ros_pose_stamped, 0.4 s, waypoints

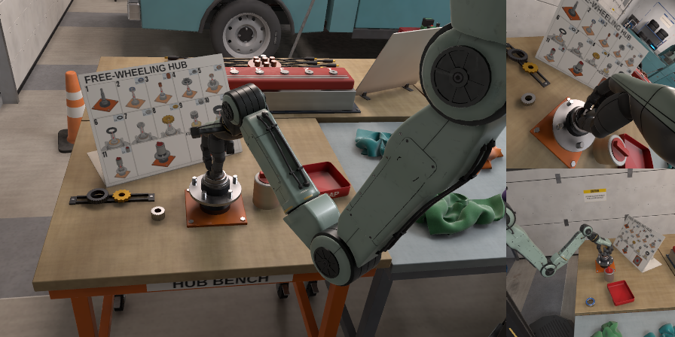R 627 -60 127, 0 -1 -100, 92 -40 0, 21, tips 28 36 148, 31 76 149, 6 78 151, -13 48 73. Camera -103 557 774, 58 -59 -56, -68 -73 7
pose: {position: {x: 0.6270, y: -0.0599, z: 0.1266}, orientation: {x: 0.835, y: 0.550, z: -0.003, w: 0.004}}
gripper: {position: 0.0213}
thumb: {thumb_x: 0.0276, thumb_y: 0.0364, thumb_z: 0.1482}
index: {index_x: 0.0307, index_y: 0.0755, index_z: 0.1492}
middle: {middle_x: 0.0061, middle_y: 0.0782, middle_z: 0.1508}
ring: {ring_x: -0.0133, ring_y: 0.0484, ring_z: 0.0729}

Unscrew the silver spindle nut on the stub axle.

pose: {position: {x: 0.6267, y: -0.0606, z: 0.1265}, orientation: {x: 0.675, y: 0.738, z: 0.001, w: 0.002}}
gripper: {position: 0.0063}
thumb: {thumb_x: 0.0191, thumb_y: 0.0696, thumb_z: 0.1341}
index: {index_x: 0.0288, index_y: 0.0605, index_z: 0.1443}
middle: {middle_x: 0.0068, middle_y: 0.0584, middle_z: 0.1414}
ring: {ring_x: -0.0133, ring_y: 0.0502, ring_z: 0.0679}
